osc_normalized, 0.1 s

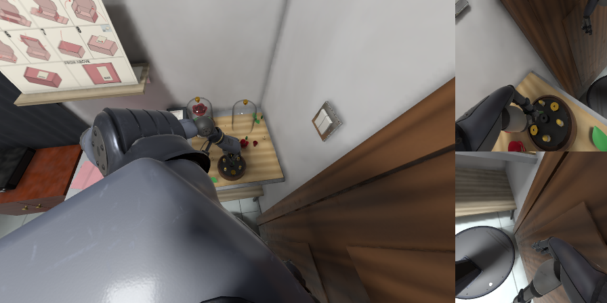R 153 -164 808, -43 0 -90, 89 15 -43, 96, tips 15 -12 123, 21 106 124, 4 106 125, -13 107 122, -28 104 102. L 310 291 912, 0 0 -100, -69 73 0, 0, tips 14 -45 123, 24 -49 125, 6 -52 125, -10 -42 58, -22 -41 52. Base. Head 51 60. Camera 93 52 1538, 31 38 -87, 77 -63 0

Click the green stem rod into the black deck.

[0.000, 0.000, 0.000, 0.000, 0.000, 0.000, -1.00, 0.000, 0.000, 0.000, 0.000, 0.000, 0.000, 0.000, 0.000, 0.000, 0.000, 0.000, 0.000, 0.000, 0.000, 0.000, 0.000, 0.000, 0.000, 0.000, 0.000, 0.000, 1.00, 0.000, 0.000, 0.000, 0.000, 0.000, 0.000, 0.000, 0.000, 0.000, 0.000, 0.000, 0.000, 0.000, 0.000, 0.000, 0.000, 0.000, 0.000, 0.000, 0.000]
